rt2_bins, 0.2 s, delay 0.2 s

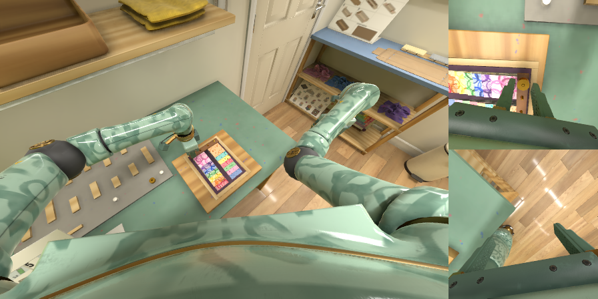R 438 -457 118, 0 0 -100, 0 -100 0, 110. L 441 96 88, 1 1 -100, 92 38 1, 30. Base. Camera 109 -7 637, 51 -6 -86, -11 -99 0

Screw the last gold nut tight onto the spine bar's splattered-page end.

0 128 128 128 128 128 128 0 123 138 128 128 128 188 184 128 128 128
